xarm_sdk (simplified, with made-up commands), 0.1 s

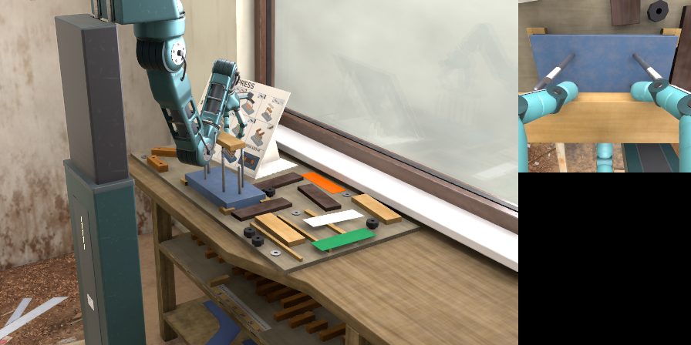R 387 209 213, 0 0 -100, -50 -86 0, 68, tips 0 -39 152, 34 19 151, -42 24 153. Base. Camera -657 -1628 926, 50 78 -37, 84 -54 0
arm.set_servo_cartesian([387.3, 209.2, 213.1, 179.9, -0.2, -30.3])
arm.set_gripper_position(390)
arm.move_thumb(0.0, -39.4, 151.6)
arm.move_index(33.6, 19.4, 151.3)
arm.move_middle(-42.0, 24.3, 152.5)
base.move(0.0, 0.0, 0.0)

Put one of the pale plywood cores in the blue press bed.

arm.set_servo_cartesian([388.0, 210.2, 207.1, 179.8, -0.2, -30.3])
arm.set_gripper_position(307)
arm.move_thumb(0.0, -33.3, 150.6)
arm.move_index(24.7, 14.6, 149.0)
arm.move_middle(-24.3, 13.9, 149.2)
